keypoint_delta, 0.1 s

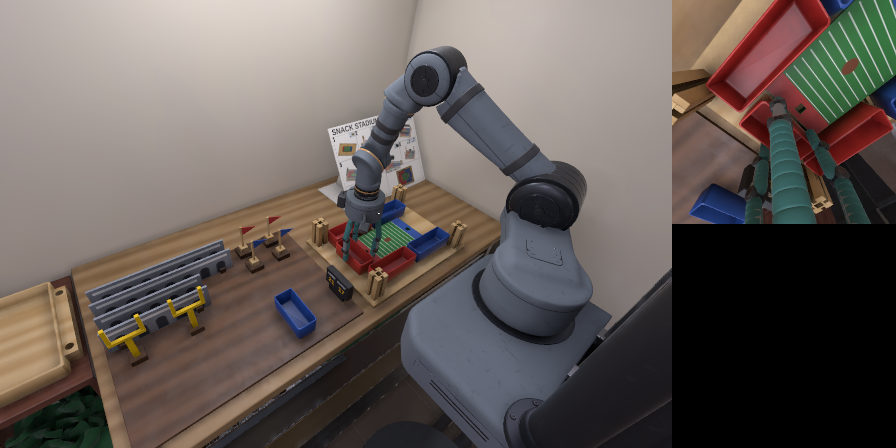R 106 667 702, 0 100 0, 79 1 62, 72. Base. Camera 719, 4 63 78, 100 -6 0

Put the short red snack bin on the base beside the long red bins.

R500500500487500490513500510 B500500500
